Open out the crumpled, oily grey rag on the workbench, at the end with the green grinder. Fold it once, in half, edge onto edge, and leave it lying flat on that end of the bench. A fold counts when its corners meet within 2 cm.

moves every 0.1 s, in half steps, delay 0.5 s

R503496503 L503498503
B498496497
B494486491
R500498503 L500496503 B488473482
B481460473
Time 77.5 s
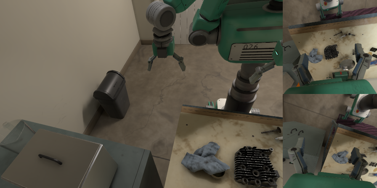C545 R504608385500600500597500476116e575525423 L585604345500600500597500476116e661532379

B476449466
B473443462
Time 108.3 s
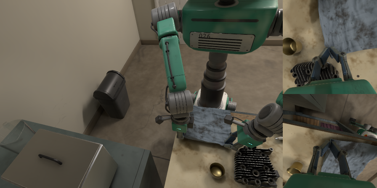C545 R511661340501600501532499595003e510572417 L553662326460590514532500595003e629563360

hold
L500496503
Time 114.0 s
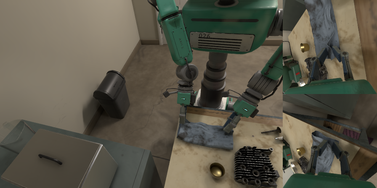C545 R515662358482582445526558578016e509547433 L557661343444574464526558578016e622545377

R510456534 L510456534
R512438538 L512440538
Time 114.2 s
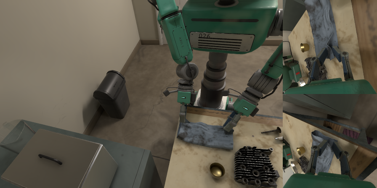C545 R516661360482582445526558577016e509546434 L558661345444574464526558578016e622544378

R512428538 L512428538
R510428534e511456561 L510428534
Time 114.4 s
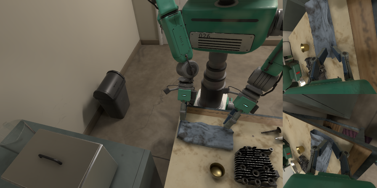C545 R517660363482582445526558577016e508545435 L559660347444574464526558577016e623543379

R509436527e487470551 L508438528
R505454520e484480535 L504456518
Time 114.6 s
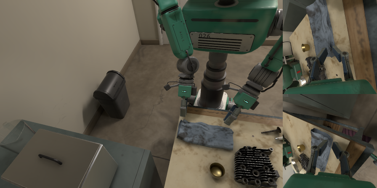C545 R517658365482582445526558577016e509542438 L559658349444574464526558577016e623540382

R501470513e494488522 L501472513
R501486507e497496508 L501486507
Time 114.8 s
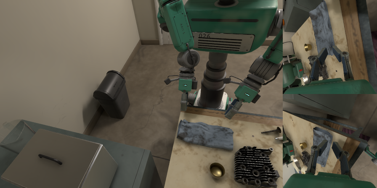C545 R519650370482582445526558577016e511537443 L561650354444574464526558577016e626536387

hold
R500498503
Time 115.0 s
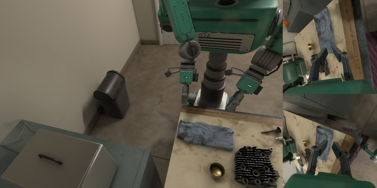C545 R520643373482582445526558577016e514532450 L562643357444574464526558577016e630530394

hold
hold
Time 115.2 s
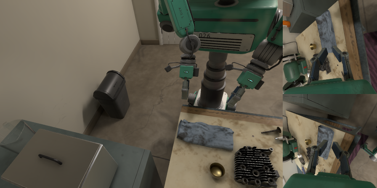C545 R521639375482582445526558577016e512529455 L563639359444574464526558577016e633527399

hold
L500496503
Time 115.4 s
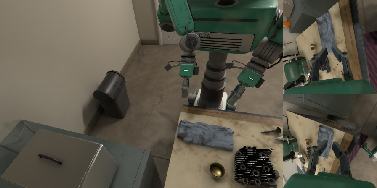C545 R521638375482582445526558577016e512529457 L563639359444574464526558577016e634527400

R499498501 L497496503
hold
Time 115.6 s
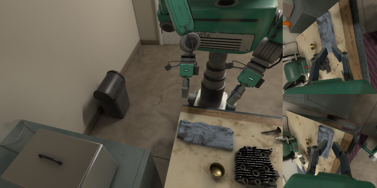C545 R521638375482582445526558578016e512529457 L563639359444574464526558578016e634527400

hold
hold
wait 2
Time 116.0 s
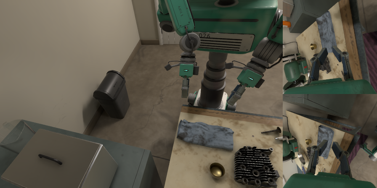C545 R521638375482582445526558578016e512529457 L563639359444574464526558578016e634527400

hold
hold
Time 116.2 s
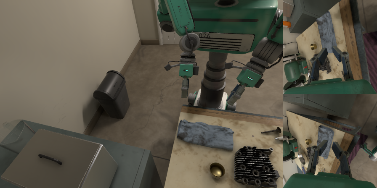C545 R520638375482582445526558578016e512529457 L562638359444574464526558577016e633527400

hold
L500496503
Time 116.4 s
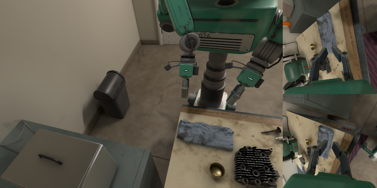C545 R520638375482582445526558578016e512529457 L562638359444574464526558578016e633527400

hold
hold
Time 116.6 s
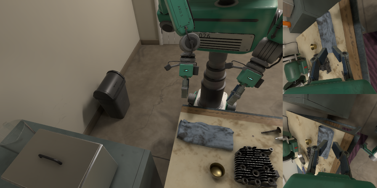C545 R520638375482582445526558578016e512529457 L562638359444574464526558577016e633527400

hold
hold
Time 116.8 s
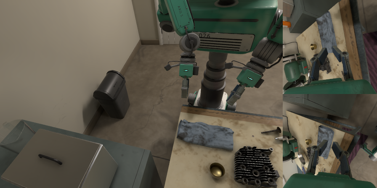C545 R520638375482582445526558578016e512529457 L562638359444574464526558577016e633527400

done
